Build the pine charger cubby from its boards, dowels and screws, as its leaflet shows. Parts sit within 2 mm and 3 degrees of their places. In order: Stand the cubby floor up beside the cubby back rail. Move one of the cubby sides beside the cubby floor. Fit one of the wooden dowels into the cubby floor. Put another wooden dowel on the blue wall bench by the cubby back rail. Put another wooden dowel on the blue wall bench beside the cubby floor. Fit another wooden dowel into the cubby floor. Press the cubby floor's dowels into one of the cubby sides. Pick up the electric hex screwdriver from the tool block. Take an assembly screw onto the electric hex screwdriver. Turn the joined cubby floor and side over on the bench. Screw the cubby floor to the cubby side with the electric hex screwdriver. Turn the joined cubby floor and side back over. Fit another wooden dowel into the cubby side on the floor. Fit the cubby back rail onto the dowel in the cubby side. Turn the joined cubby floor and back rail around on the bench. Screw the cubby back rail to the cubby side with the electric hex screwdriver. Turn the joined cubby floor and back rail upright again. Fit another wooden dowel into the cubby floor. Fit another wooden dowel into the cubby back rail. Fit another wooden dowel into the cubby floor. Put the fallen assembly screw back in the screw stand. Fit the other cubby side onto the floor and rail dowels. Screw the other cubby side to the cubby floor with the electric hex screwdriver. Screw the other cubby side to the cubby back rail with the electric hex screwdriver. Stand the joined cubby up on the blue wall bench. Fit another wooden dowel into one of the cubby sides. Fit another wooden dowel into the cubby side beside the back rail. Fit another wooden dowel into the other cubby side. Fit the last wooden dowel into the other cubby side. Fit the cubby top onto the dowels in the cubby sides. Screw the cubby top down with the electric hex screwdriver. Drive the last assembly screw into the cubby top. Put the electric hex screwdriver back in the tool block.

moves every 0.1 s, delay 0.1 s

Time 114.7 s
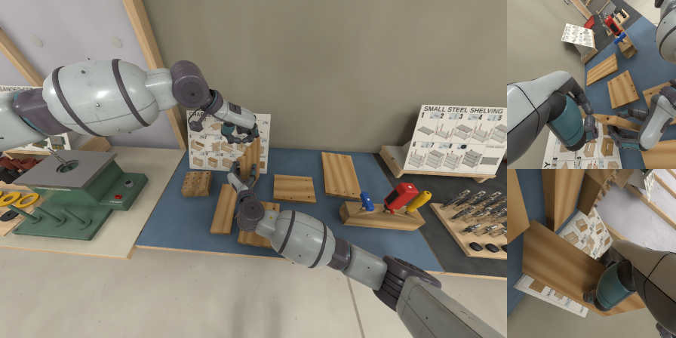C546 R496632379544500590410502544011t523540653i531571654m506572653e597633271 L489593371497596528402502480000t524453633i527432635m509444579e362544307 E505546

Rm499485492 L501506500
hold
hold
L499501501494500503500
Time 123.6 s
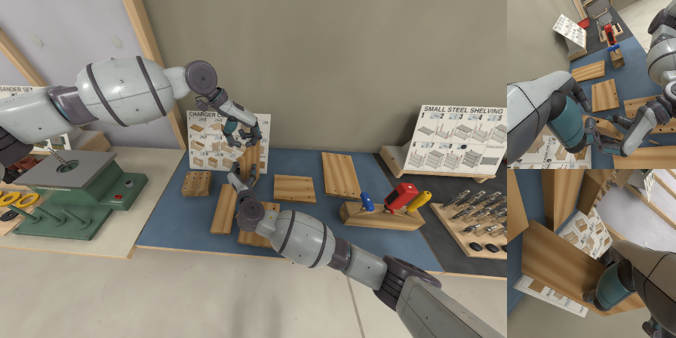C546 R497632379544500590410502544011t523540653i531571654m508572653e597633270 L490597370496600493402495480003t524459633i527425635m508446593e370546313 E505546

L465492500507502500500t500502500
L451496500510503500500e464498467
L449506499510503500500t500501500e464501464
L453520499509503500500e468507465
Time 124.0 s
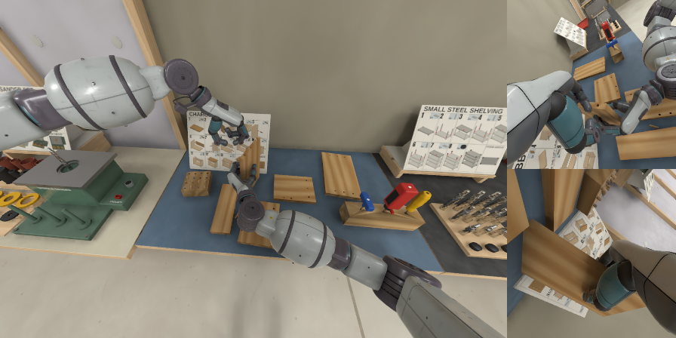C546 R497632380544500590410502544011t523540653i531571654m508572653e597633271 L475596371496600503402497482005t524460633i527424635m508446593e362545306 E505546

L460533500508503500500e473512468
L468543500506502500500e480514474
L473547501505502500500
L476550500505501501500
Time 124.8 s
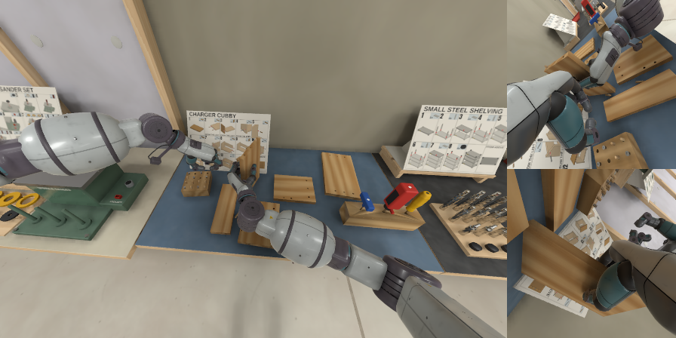C546 R496632379544500590410502544011t523540653i531571654m508572653e597633270 L450630371497598521401499487005t524460633i527423635m508446593e346556285 E505546

L481547500504502500500e496513490
L487540500503501500500
L494531500
L499517500
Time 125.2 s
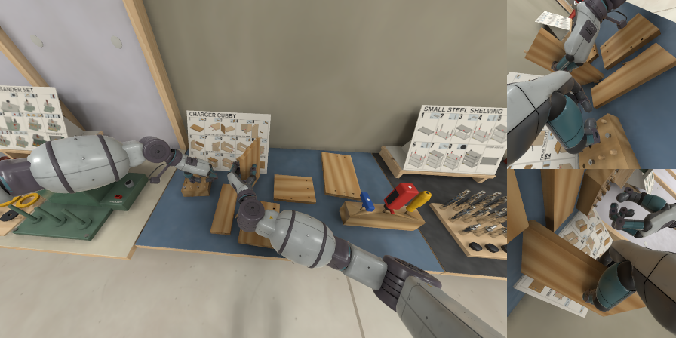C546 R497632379544500590410502544011t523540653i531571654m508572653e597633270 L444648371497597525401500489005t524460633i527423635m508446593e344561281 E505546

hold
hold
hold
L499506500
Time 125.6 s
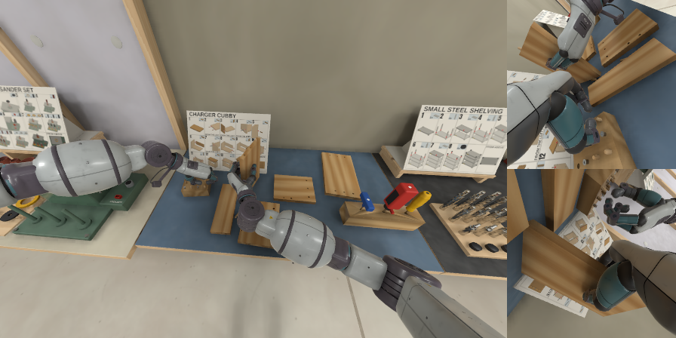C546 R496632379544500590410502544011t523540653i531571654m508572653e597633270 L443650371497597526401500488005t524460633i527423635m508446593e344563281 E505546

L499512500
L499514500
L500510501
L500506501
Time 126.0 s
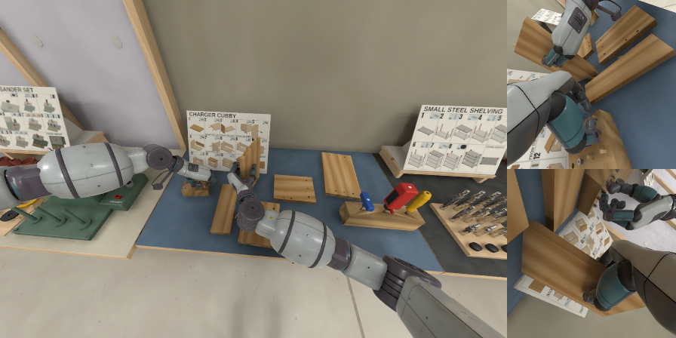C546 R496632379544500590410502544011t523540653i531571654m508572653e597633270 L443654371497597526401500488005t524460633i527423635m508446593e345564281 E505546

hold
hold
hold
L500500500t500496500i500504500
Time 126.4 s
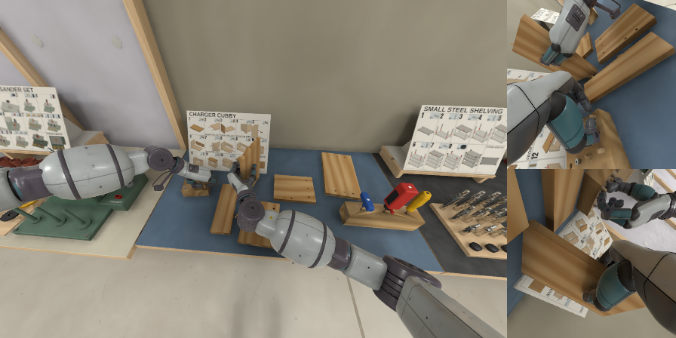C546 R496632379544500590410502544011t523540653i531571654m508572653e597633270 L443655371497597526401500488005t524460633i527423635m508446593e345565282 E505546

Lt500495500i500505500
Lt500495500
Lt500496500i501505500
Lt500497500i501505500
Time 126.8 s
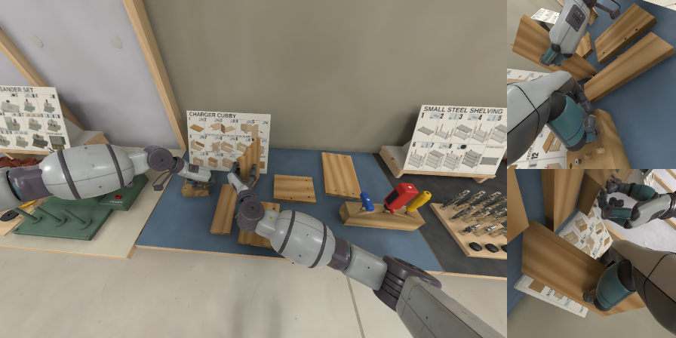C546 R496632379544500590410502544011t523540653i531571654m508572653e597633270 L443655371497597526401500488000t524455633i527428635m508446593e345565282 E505546

Lt500497500i501505500
Lt500501500i500502500
Lt500498498i500502498m500500499
Lt501495497i501505497m500500496
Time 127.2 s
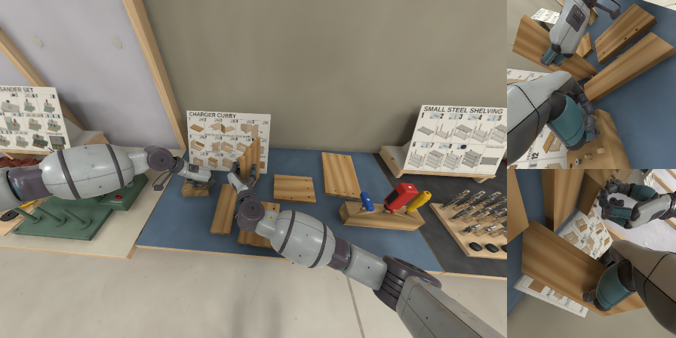C546 R496632379544500590410502544011t523540653i531571654m508572653e597633270 L443655371497597526401500488000t524454634i528432636m508446593e345565282 E505546

Lt501492496i501507496
Lm500500496
Lt501492496m500500496
Li501507496m500500496
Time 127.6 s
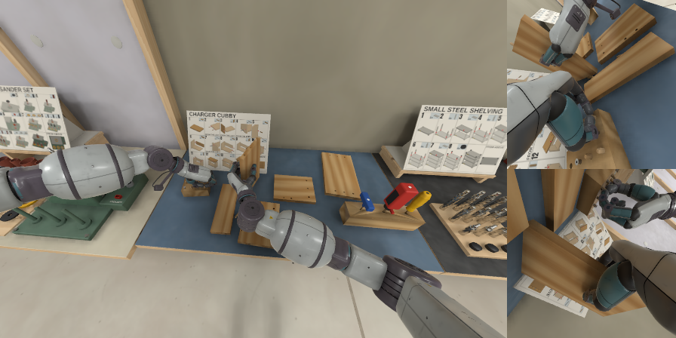C546 R496632379544500590410502544011t523540653i531571654m508572653e597633270 L443655371497597526401500488000t524454633i527432635m508446588e345565282 E505546

Lm500500496
L500498500m500500496
L500492500
L500485501m500500496
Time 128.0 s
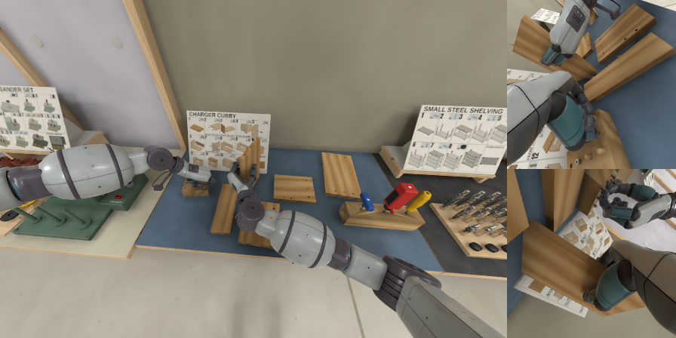C546 R496632379544500590410502544011t523540653i531571654m508572653e597633270 L443654371497597526401500488000t524454633i527432635m508446583e345564282 E505546

L500480501
L504471500e497487500
L510460499499501500500m500499498e498484502
L517450500500502500500e500484505
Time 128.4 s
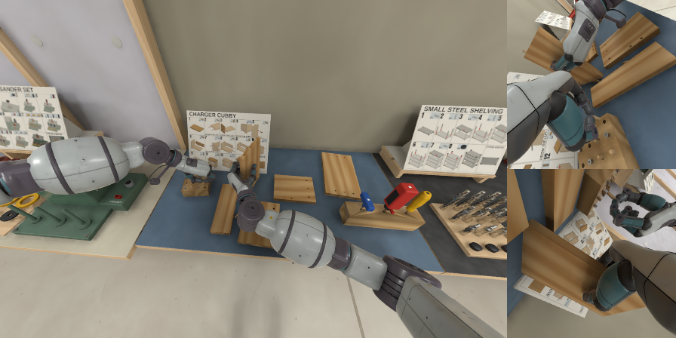C546 R497632379544500590410502544011t523540653i531571654m508572653e597633270 L444644371497597526401500489000t524454633i527432635m509446580e344561281 E505546

L520448499499503499500e502486507
L522449499e504488509
L522448500499502499500e505486511
L522449500499502500500e506484513
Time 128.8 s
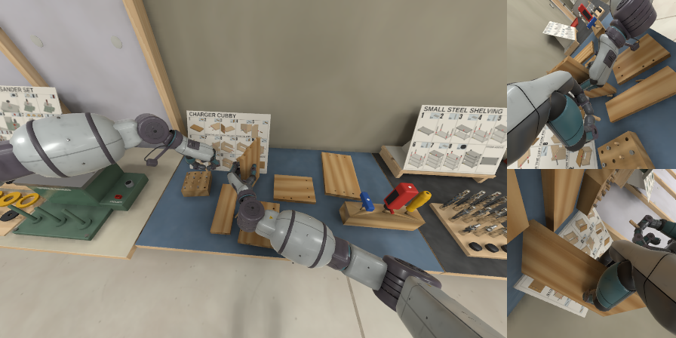C546 R497632380544500590410502544011t523540653i531571654m508572653e597633271 L452623371499597525400501492000t524454633i527432635m508445578e344555283 E505546

L522448499499503500500
Rt506539483i498478490m499484491 L524449499500503499500
L526451499500503499500
L533459499499503499500e517488523
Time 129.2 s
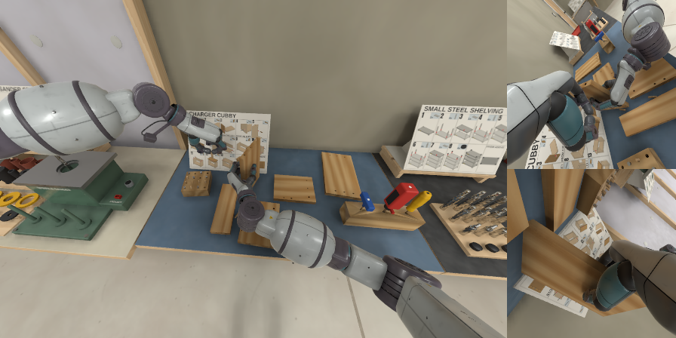C546 R496632379544500590410502544011t523540653i532571654m508572653e597633270 L462602370501597526400502495000t524454633i527432635m508445578e347549288 E505546

L543470499499505499500e522490529
L551484499499506498500e528495533
L554495499499506498500e530501533
L544505499500504498500e526504526
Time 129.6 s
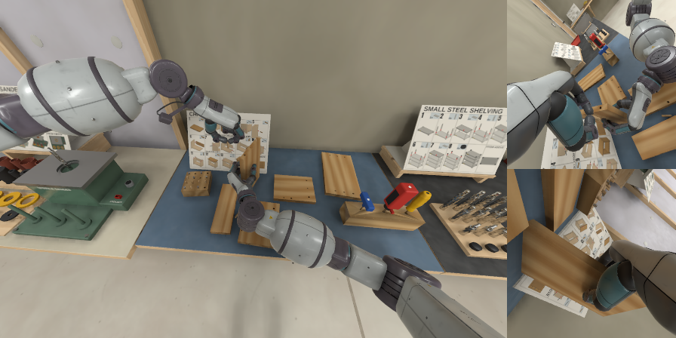C546 R496632379544500590410502544011t524540653i532571654m508572653e597633271 L480591369504597524400503503000t524454633i527432635m509445578e356546300 E505546

L525518498500502499500e515509514
L508520499500501499500e505509504
L501512500
hold
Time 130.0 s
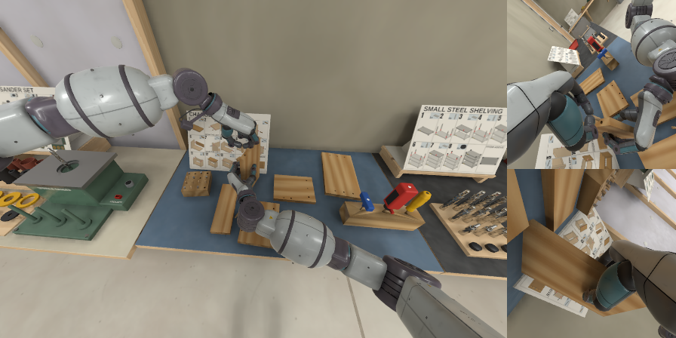C546 R496632379544500590410502544011t524540653i532571654m508572653e597633271 L490597369506597523400504506000t524454633i527432635m508445578e363548307 E505546

L500501500
hold
L499503502
L498508505500500498500
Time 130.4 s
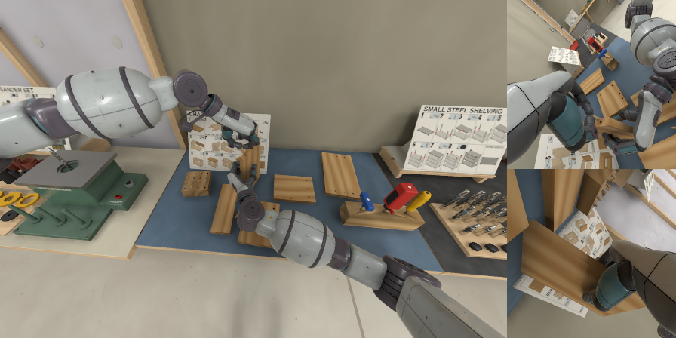C546 R496632380544500590410502544011t524540653i532571654m508572653e597633271 L490597369506597524400505506000t524454633i527432635m508445578e363549307 E505546

L499512506
L501511506500500498500
L502507505
hold
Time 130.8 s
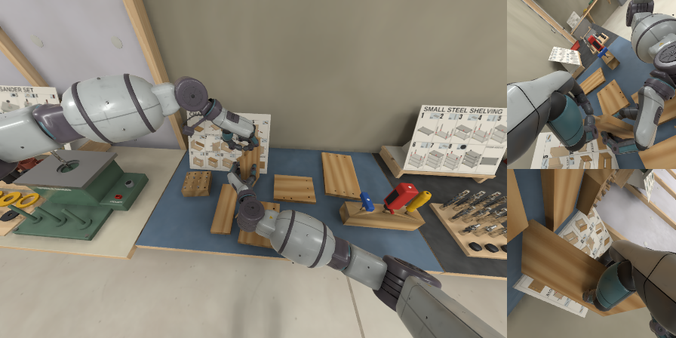C546 R497632380544500590410502544011t524540653i532571654m508572653e597633270 L490601371508597524400507506000t524454633i527432635m508445578e363551306 E505546

hold
L500500500
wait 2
L501501501
L501502501
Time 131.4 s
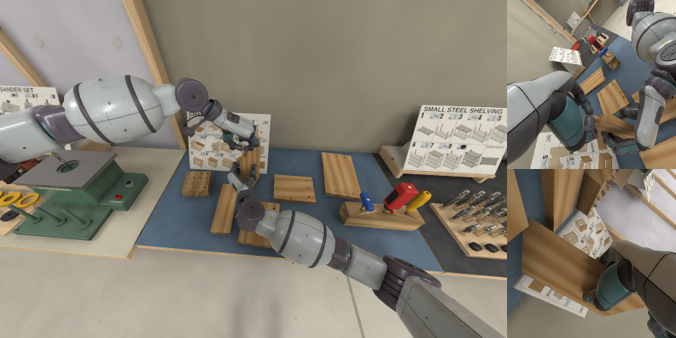C546 R497632380544500590410502544011t524540653i532571654m508572653e597633271 L490601371509597524400507506000t524454633i527432635m508445578e363552306 E505546

L501503501
L501502502
L501502502
L501502502
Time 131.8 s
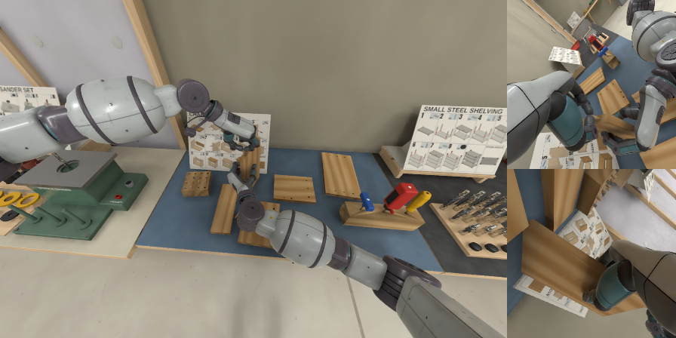C546 R497632380544500590410502544011t524540653i532571654m508572653e597633271 L491602372509597524400507506000t524454633i527432635m508445578e364552307 E505546

L501502501
L501502501
L500503501
L500504501
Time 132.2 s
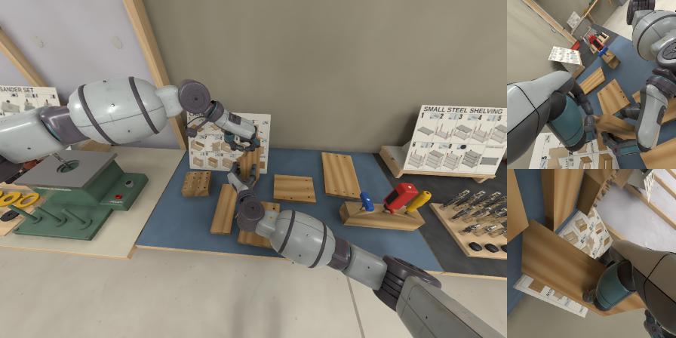C546 R497632380544500590410502544011t524540653i532571654m508572653e597633271 L491603372509597524400507506000t524454633i527432635m508445578e364553307 E505546

L500505501
L500505501
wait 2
L499498501
L499492501
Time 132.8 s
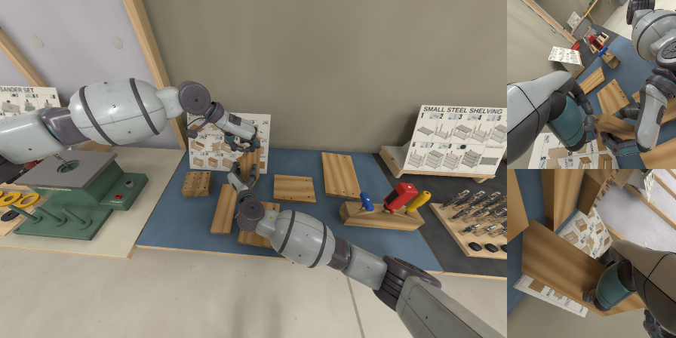C546 R497632380544500590410502544011t524540653i532571654m508572653e597633271 L491603372509597524400508506000t524454633i528432635m508445578e364553307 E505546

L499486501t502493497i501506498
L499483501501500500500t501492496i501507497e500489501
L500490500t501495498
Lt500494498i501506497
